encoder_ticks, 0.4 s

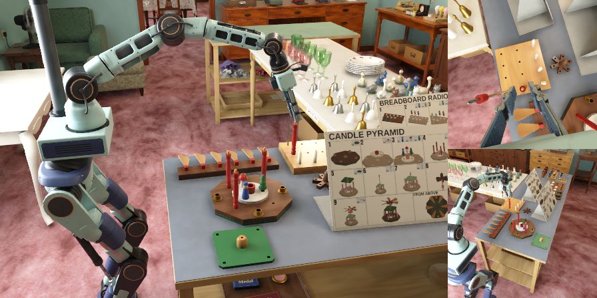R joints -13 60 -37 51 38 58 -18, 787 -25 204, 34 0 -94, 0 -100 0, 34. Torso joints 358. Base. Camera 290 -1414 794, 14 88 -45, 99 -17 -2
1902,2733,1628,2627,2486,2708,1842,34,358,0,0,2048

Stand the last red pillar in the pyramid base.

1898,2740,1637,2652,2489,2679,1833,34,358,0,0,2048
